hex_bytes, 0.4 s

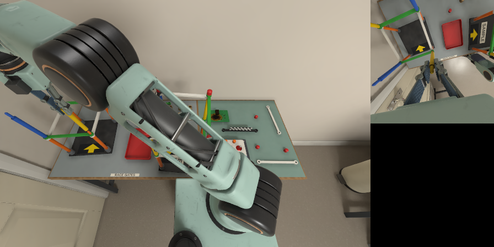R -435 425 331, 0 100 0, 100 0 0, 14. Base. Head 0 57. Camera 807, 0 84 54, 100 0 0

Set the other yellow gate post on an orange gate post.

7FF7FB837800800800F1D800800800800800
